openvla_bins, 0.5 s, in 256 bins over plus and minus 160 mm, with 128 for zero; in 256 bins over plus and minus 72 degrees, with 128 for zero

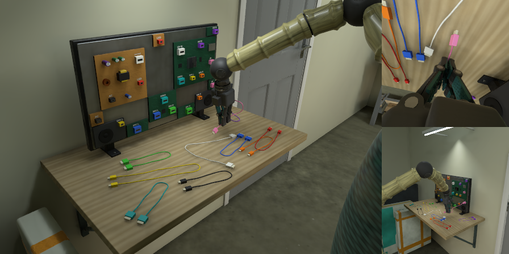R 141 -30 1234, 12 81 57, -70 -34 63, 2. Camera 589, 1 -89 -45

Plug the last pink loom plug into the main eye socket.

108 149 141 124 139 137 68
